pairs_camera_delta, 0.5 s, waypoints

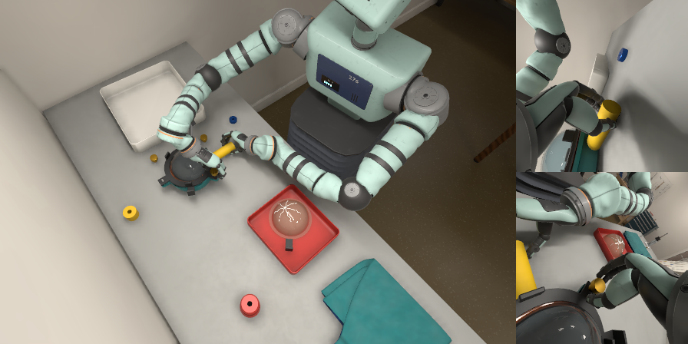R -140 -3 1017, -1 48 88, 91 37 -20, 32, tips 12 16 105, 18 62 105, 3 61 105. L -102 -86 1137, -54 42 73, 57 82 -5, 25, tips 13 -21 104, 17 -59 106, 3 -58 105. Base. Camera 979, 1 -48 -88

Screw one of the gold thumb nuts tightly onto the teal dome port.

R: position x=+0 y=-1 z=-2 rotation rx=+0.1 ry=-4.5 rz=-8.4 grip=-3 thumb thumb_x=+0 thumb_y=+4 thumb_z=+0 index index_x=+0 index_y=-3 index_z=+0 middle middle_x=+0 middle_y=-2 middle_z=+0 | L: position x=+0 y=+0 z=+1 rotation rx=+0.0 ry=+0.1 rz=-0.1 grip=-15 thumb thumb_x=+8 thumb_y=-50 thumb_z=-37 index index_x=-1 index_y=+40 index_z=-23 middle middle_x=+1 middle_y=+24 middle_z=-11 | base forward=+0 left=+0 turn_left=+0.0
